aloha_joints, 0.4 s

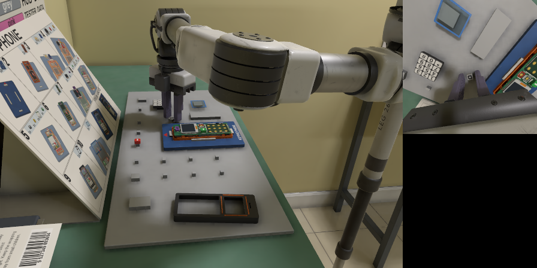R joints -23 97 89 106 83 89 52, 661 -245 25, 0 0 -100, -71 71 0, 24. Torso joints 526. Camera 702 520 381, -13 -87 -47, -99 14 3
[-0.406, 1.690, 1.555, 1.853, 1.451, 1.548, 0.910, 0.22, 0.526]

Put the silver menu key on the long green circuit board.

[-0.406, 1.690, 1.555, 1.853, 1.451, 1.548, 0.910, 0.09, 0.526]
